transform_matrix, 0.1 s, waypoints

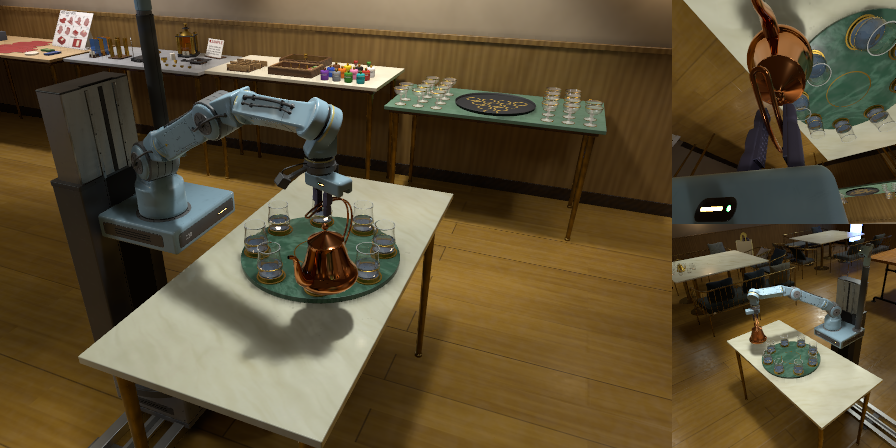R 700 -215 306, 0 0 -100, -94 35 0, 16. Base. Camera 1141 -1176 827, -34 81 -47, 92 39 0
matrix: -0.353 -0.936 -0.003 0.700 -0.936 0.353 0.003 -0.215 -0.002 0.004 -1.000 0.306; gripper: 0.016
base: 0.000 0.000 0.000

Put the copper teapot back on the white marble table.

matrix: -0.219 -0.976 0.005 0.706 -0.976 0.219 0.005 -0.234 -0.006 -0.004 -1.000 0.238; gripper: 0.000
